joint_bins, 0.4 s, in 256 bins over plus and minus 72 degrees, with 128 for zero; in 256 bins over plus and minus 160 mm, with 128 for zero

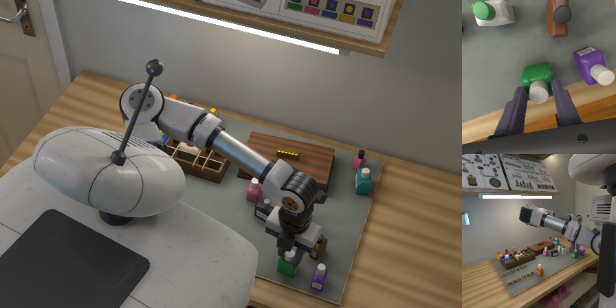R joints -45 108 87 138 76 78 -92, 526 -139 76, 0 -1 -100, 0 -100 1, 32. Torso joints 620. Base. Camera -230 -414 1303, 58 33 -75, 51 -86 1

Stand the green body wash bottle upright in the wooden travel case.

128 128 128 128 128 128 128 1 128 128 128 128
